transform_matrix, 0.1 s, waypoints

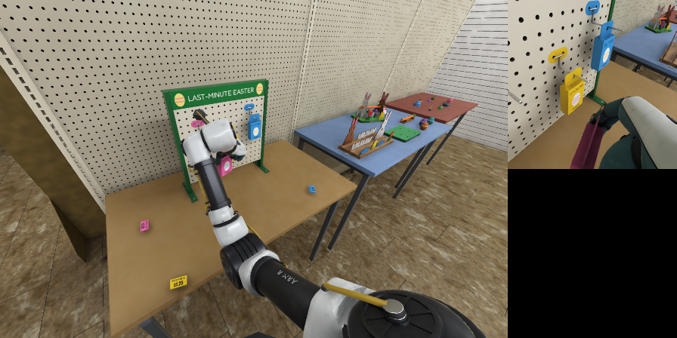R 618 -289 1057, 43 15 -89, 31 -95 -1, 51, tips 15 13 124, 23 79 126, 6 79 125, -10 42 56, -22 42 51. Base. Head -34 34. Camera 92 -52 1439, 66 -46 -60, -56 -83 3
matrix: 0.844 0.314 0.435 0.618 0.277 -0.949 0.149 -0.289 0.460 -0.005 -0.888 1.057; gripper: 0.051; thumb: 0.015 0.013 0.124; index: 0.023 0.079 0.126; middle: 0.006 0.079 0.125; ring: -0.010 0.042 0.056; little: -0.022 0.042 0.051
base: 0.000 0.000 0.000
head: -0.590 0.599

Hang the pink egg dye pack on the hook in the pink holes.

matrix: 0.886 0.118 0.449 0.638 0.105 -0.993 0.054 -0.272 0.453 -0.001 -0.892 1.073; gripper: 0.037; thumb: 0.016 0.024 0.123; index: 0.023 0.073 0.125; middle: 0.006 0.073 0.124
head: -0.586 0.600
